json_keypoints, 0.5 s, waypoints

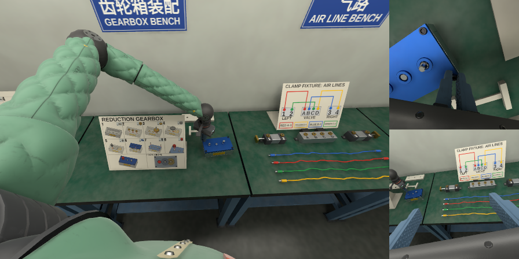R 421 -583 1372, 77 40 -50, 46 -89 1, 110. L 707 130 888, 1 0 -100, 33 94 0, 8. Base. Head 16 47. Camera 138 18 1597, 65 19 -74, 28 -96 0
{"right": {"points": [328.3, -630.5, 1431.9, 390.9, -525.3, 1371.6, 450.8, -640.7, 1372.6]}, "left": {"points": [706.4, 130.6, 1008.0, 711.9, 143.5, 888.0, 702.6, 116.8, 888.0]}, "base": [0.0, 0.0, 0.000], "head": [0.279, 0.820]}

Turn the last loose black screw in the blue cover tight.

{"right": {"points": [327.7, -630.2, 1432.1, 390.3, -525.0, 1371.7, 450.2, -640.4, 1373.0]}, "left": {"points": [705.9, 130.8, 1009.1, 711.2, 151.7, 889.0, 701.8, 109.4, 889.1]}, "head": [0.278, 0.820]}
